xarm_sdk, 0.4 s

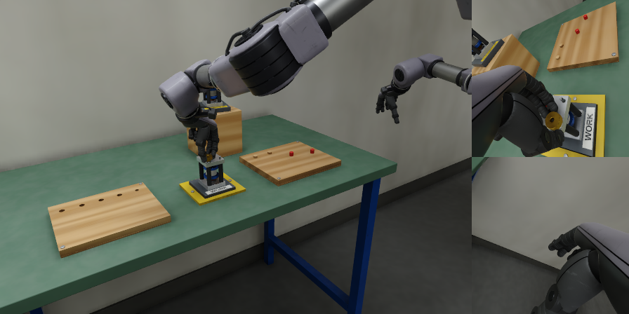R 611 -203 945, 4 -22 -98, 99 -12 7, 96, tips 15 -12 123, 26 105 124, 5 106 125, -16 106 122, -40 102 103. L 400 545 972, -2 1 -100, -80 60 2, 26, tips 14 -26 124, 22 -68 125, 5 -67 125, -12 -43 56, -28 -40 51. Base. Camera -516 721 1365, 88 -25 -40, -28 -96 -3
right.set_servo_cartesian([611.4, -203.2, 945.0, 175.9, 12.0, 82.4])
right.set_gripper_position(850)
right.move_thumb(15.0, -12.1, 123.1)
right.move_index(25.9, 105.4, 124.4)
right.move_middle(5.0, 106.3, 125.3)
right.move_ring(-16.1, 106.2, 121.7)
right.move_little(-39.7, 102.0, 103.2)
left.set_servo_cartesian([399.8, 544.8, 972.5, 178.7, -0.4, -127.1])
left.set_gripper_position(233)
left.move_thumb(14.5, -26.2, 123.6)
left.move_index(22.3, -67.9, 125.4)
left.move_middle(5.0, -67.1, 125.3)
left.move_ring(-11.8, -42.9, 55.8)
left.move_little(-27.8, -40.3, 51.2)
base.move(0.0, 0.0, 0.0)

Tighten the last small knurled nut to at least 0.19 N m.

right.set_servo_cartesian([612.0, -203.5, 945.3, 175.8, 12.2, 82.4])
right.move_thumb(15.0, -12.0, 123.1)
right.move_ring(-16.1, 106.2, 121.8)
left.set_servo_cartesian([401.8, 543.0, 972.6, 179.6, -0.2, -90.8])
left.set_gripper_position(246)
left.move_thumb(14.5, -25.2, 124.6)
left.move_index(22.0, -67.2, 125.3)
left.move_middle(5.0, -67.9, 125.3)
left.move_ring(-11.5, -40.4, 64.9)
left.move_little(-27.4, -37.8, 58.4)
